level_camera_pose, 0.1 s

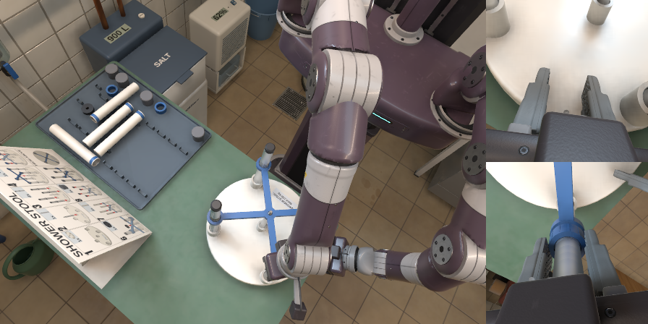R 164 761 88, 0 100 0, 98 0 21, 37. L 265 922 159, -81 53 23, 28 0 96, 36. Base. Camera 968, 9 90 42, 99 -10 0
R541690272500600500598500521037 L566730290419553523528500596036 B500500500

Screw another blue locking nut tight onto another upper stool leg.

R541691272500600500598500519000 L566732290419555523528500596036
